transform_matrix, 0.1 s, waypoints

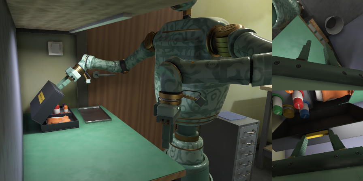R 552 -422 192, 77 -4 -63, 5 100 0, 58. L 376 299 133, 1 0 -100, 80 60 1, 36. Base. Camera 764 761 404, -50 -85 -19, -86 50 3
right matrix: -0.634 0.046 0.772 0.552 0.029 0.999 -0.035 -0.422 -0.773 0.000 -0.634 0.192; gripper: 0.058
left matrix: -0.604 0.797 0.008 0.376 0.797 0.604 -0.001 0.299 -0.006 0.006 -1.000 0.133; gripper: 0.036
base: 0.000 0.000 0.000

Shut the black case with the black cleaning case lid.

right matrix: -0.584 0.051 0.810 0.502 0.035 0.999 -0.038 -0.423 -0.811 0.007 -0.585 0.130; gripper: 0.056
left matrix: -0.600 0.800 0.014 0.377 0.800 0.600 0.000 0.299 -0.009 0.011 -1.000 0.133
base: 0.000 0.000 -0.001
